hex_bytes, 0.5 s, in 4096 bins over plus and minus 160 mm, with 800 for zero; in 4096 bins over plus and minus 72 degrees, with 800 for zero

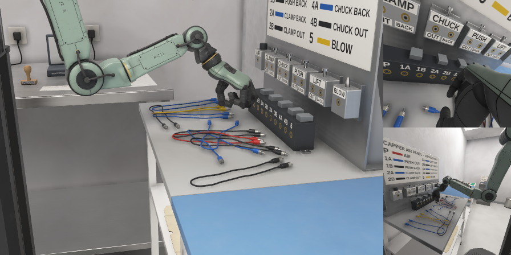R 141 415 1426, 5 99 16, 94 0 -33, 13, tips 22 33 129, 24 78 131, 8 52 90, -13 48 80. Base. Camera 477, 0 32 95, 100 1 0

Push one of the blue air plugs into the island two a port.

7678238A88388086BEEAB80180A8008067EE7FF7F38007FE80080280E800800800
